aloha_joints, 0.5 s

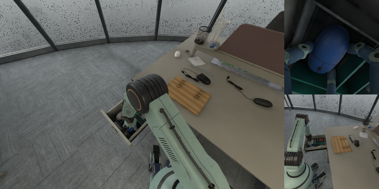R joints -47 53 107 -35 15 26, 259 344 23, 0 0 -100, 58 81 0, 62, tips 0 -44 147, 32 19 146, -32 18 146. Torso joints 146. Base. Head 9 57. Camera 53 221 845, 54 9 -84, 16 -99 0
[-0.812, 0.926, 1.868, -0.605, 0.257, 0.446, 0.43, 0.000, -0.044, 0.147, 0.032, 0.019, 0.146, -0.032, 0.018, 0.146, 0.146, 0.000, 0.000, 0.000, 0.160, 0.989]

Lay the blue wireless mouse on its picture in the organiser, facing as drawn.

[-0.820, 0.880, 1.891, -0.566, 0.279, 0.413, 0.46, 0.000, -0.046, 0.147, 0.034, 0.020, 0.146, -0.034, 0.019, 0.146, 0.146, 0.000, 0.000, 0.000, 0.160, 0.989]
